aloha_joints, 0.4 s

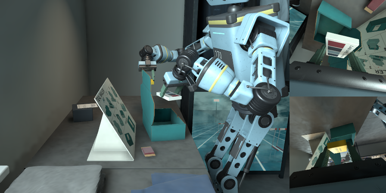R joints 55 50 -40 97 99 -79 119, 468 -218 215, -2 69 -73, -100 -3 -1, 48. L joints 33 49 -9 118 82 -87 146, 426 262 246, 22 -58 -79, 94 35 0, 64. Torso joints 489. Base. Camera 640 1404 540, -9 -96 -26, -100 9 1
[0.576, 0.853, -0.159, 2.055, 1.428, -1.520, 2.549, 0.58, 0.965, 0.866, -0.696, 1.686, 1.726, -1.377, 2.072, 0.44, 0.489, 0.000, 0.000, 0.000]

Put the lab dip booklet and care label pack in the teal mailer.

[0.622, 0.660, -0.407, 2.011, 1.253, -1.466, 2.487, 0.46, 0.842, 0.768, -0.789, 1.756, 1.566, -1.226, 2.113, 0.36, 0.489, 0.000, 0.000, 0.000]
